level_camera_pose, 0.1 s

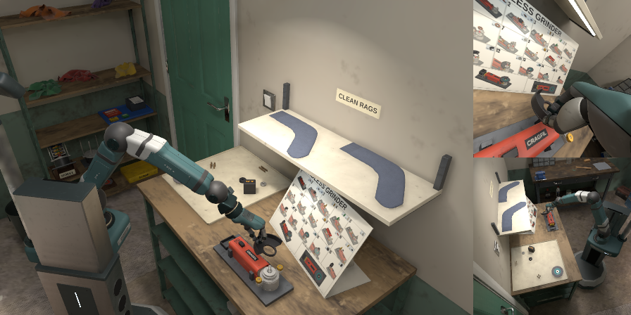R 44 996 1033, 8 99 6, 94 -6 -35, 0, tips 17 43 123, 21 53 126, 6 53 124. Base. Camera 1139, -1 54 84, 100 2 0
R511749508508599506594494465000t500500500i500500500m500500500 B500500500

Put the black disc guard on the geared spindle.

R510747500522598501590480462000t506537477i497467479m499485490
